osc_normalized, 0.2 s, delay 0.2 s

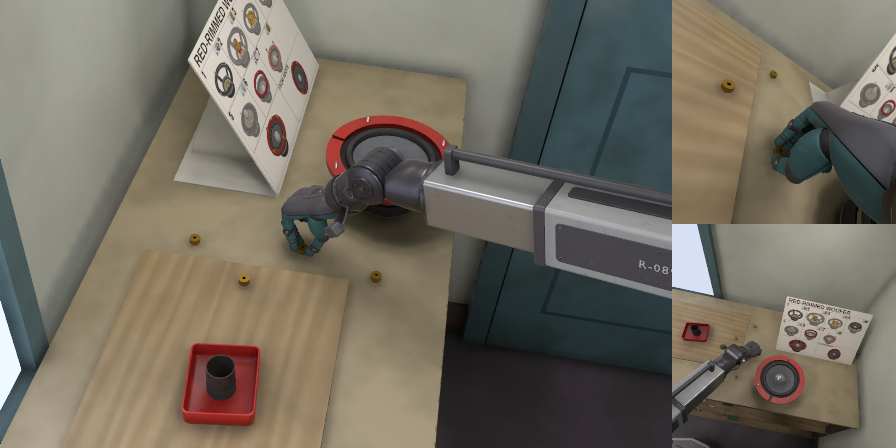R 753 -133 17, -1 0 -100, 98 -18 -1, 11, tips 15 34 122, 23 60 122, 7 60 123, -8 30 72, -17 31 64. Base. Camera 383 818 1059, 23 -68 -70, -92 -37 7

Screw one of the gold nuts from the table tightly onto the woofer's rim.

[0.004, -0.003, 0.160, 0.000, 0.000, 0.000, 1.00, 0.000, 0.000, 0.000, 0.000, 0.000, 0.000, 0.000, 0.000, 0.000, 0.001, 0.003, -0.012, 0.003, -0.002, -0.011, 0.000, 0.000, 0.000]
